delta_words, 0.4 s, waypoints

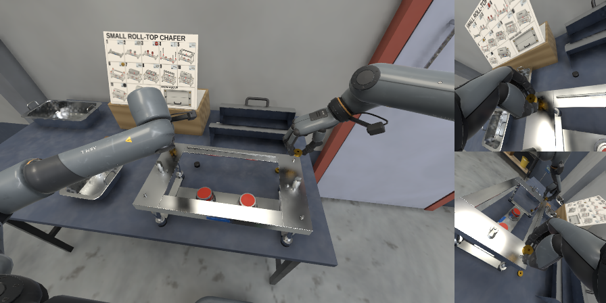R 214 377 374, -1 100 1, -99 -1 16, 18, tips 17 31 123, 25 66 125, 6 63 124, -14 43 56. L -189 401 437, -1 100 0, 35 0 -94, 17, tips 17 -31 123, 25 -65 124, 6 -65 124, -14 -43 56. Base. Camera 603, 0 71 70, 100 0 0

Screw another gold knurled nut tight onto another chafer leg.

R right 0 close 15t501509498i499492498m500498500r500500500 L right 1 up 1 near 2 tipaway 0 close 15t500489497i499507498m500504498r500500500
